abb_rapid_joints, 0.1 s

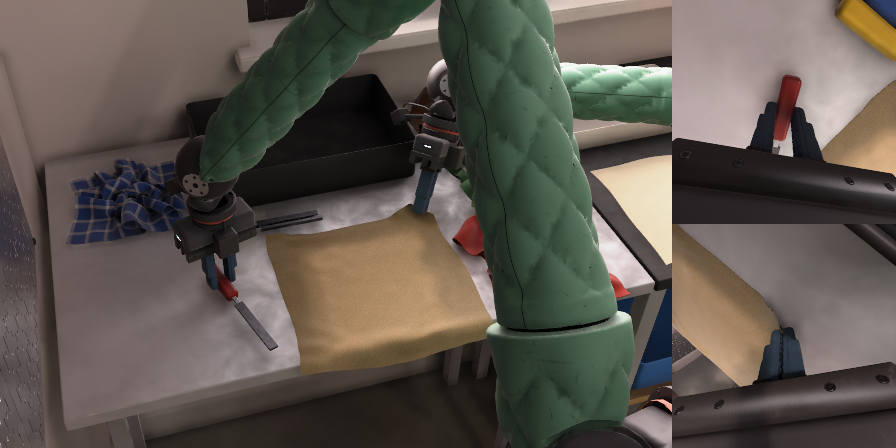R joints 93 4 -95 76 -57 79 11, 727 279 23, -42 27 -87, 72 -48 -50, 2. L joints 141 4 138 115 38 37 -41, 583 612 27, 0 0 -100, 47 -88 0, 19. Torso joints 549. Camera -356 519 943, 75 -7 -66, -9 -100 0
T_ROB_R: MoveAbsJ [92.8,4.0,-94.7,76.1,-57.3,78.9,11.2], vmax, fine, tool0;
T_ROB_R: g_MoveTo 1.9;
T_ROB_L: MoveAbsJ [141.1,4.5,138.0,115.2,38.3,37.4,-40.8], vmax, fine, tool0;
T_ROB_L: g_MoveTo 18.9;
Set_torso [549.3];

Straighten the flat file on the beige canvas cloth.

T_ROB_R: MoveAbsJ [92.8,4.1,-94.7,76.1,-57.3,78.9,11.3], vmax, fine, tool0;
T_ROB_R: g_MoveTo 0.6;
T_ROB_L: MoveAbsJ [140.8,3.5,135.7,113.8,39.8,40.5,-36.0], vmax, fine, tool0;
T_ROB_L: g_MoveTo 0.0;
